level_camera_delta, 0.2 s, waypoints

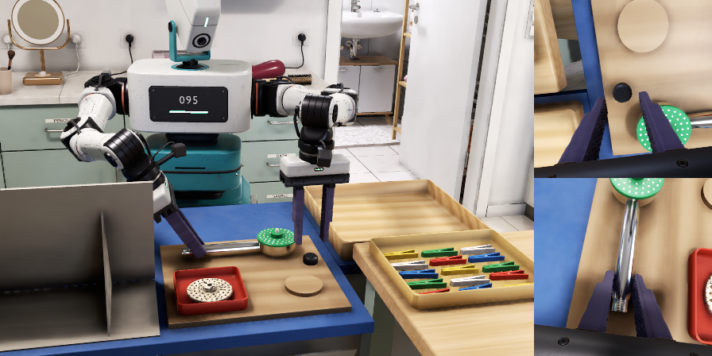R -128 599 1178, 52 85 11, 21 0 -98, 25. L 102 562 1167, 0 100 0, -97 0 -25, 44. Base. Camera 634, 1 35 94, 100 -2 0

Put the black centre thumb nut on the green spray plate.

R500502500500500500476 L502514499500491499500 B500500500
